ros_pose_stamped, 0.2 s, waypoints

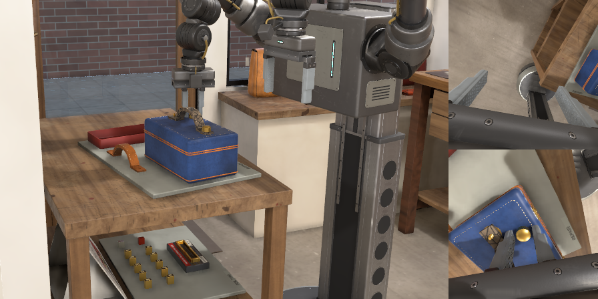R 451 -131 143, 0 0 -100, -92 38 0, 29. L 505 311 291, 0 0 -100, 0 -100 0, 110. Base. Camera 1415 1323 586, -57 -77 -30, -81 59 2
right_pose: {position: {x: 0.4507, y: -0.1307, z: 0.1428}, orientation: {x: 0.556, y: -0.831, z: 0.001, w: 0.000}}
right_gripper: {position: 0.0291}
left_pose: {position: {x: 0.5050, y: 0.3106, z: 0.2915}, orientation: {x: 1.000, y: 0.000, z: 0.000, w: 0.000}}
left_gripper: {position: 0.1100}
base: {forward: 0.0000, left: 0.0000, turn_left: 0.000}

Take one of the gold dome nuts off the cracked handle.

right_pose: {position: {x: 0.4509, y: -0.1306, z: 0.1426}, orientation: {x: 0.558, y: -0.830, z: 0.001, w: 0.000}}
right_gripper: {position: 0.0312}
left_pose: {position: {x: 0.5050, y: 0.3108, z: 0.2915}, orientation: {x: 1.000, y: 0.000, z: 0.000, w: 0.000}}
